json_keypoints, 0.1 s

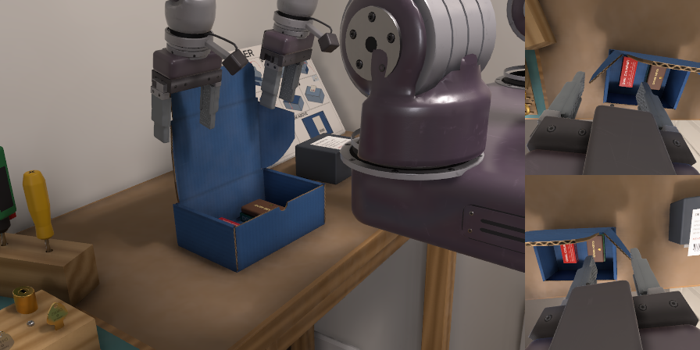R 495 -112 1078, 26 4 -96, 13 -99 -1, 52. L 492 111 1076, 25 -3 -97, -6 -100 2, 78. Base. Camera -181 642 1300, 65 -68 -35, -73 -68 -5
{"right": {"points": [463.3, -117.2, 1193.4, 489.9, -76.4, 1078.0, 499.1, -147.6, 1077.3]}, "left": {"points": [462.2, 115.3, 1192.4, 489.2, 62.4, 1077.1, 494.7, 160.5, 1075.3]}, "base": [0.0, 0.0, 0.000]}

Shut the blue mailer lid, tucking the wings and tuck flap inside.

{"right": {"points": [464.6, -140.3, 1193.0, 491.9, -101.6, 1080.2, 503.0, -147.7, 1077.0]}, "left": {"points": [474.0, 132.0, 1194.5, 504.9, 73.6, 1082.9, 489.2, 170.0, 1071.4]}, "base": [0.0, 0.1, 0.000]}
